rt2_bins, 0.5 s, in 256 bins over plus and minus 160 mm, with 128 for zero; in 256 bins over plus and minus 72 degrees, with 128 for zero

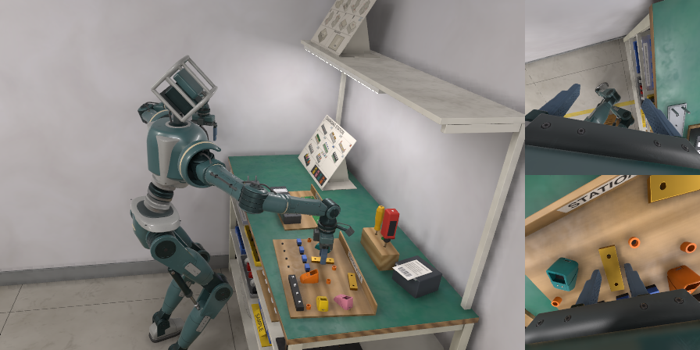R 383 -578 28, 0 0 -100, -54 -84 0, 42. L 299 398 183, 1 0 -100, 72 -70 1, 110. Base. Camera -517 -1651 997, 45 78 -42, 88 -48 5

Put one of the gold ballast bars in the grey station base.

0 128 128 124 128 128 127 251 128 128 128 128 128 128 0 128 128 128
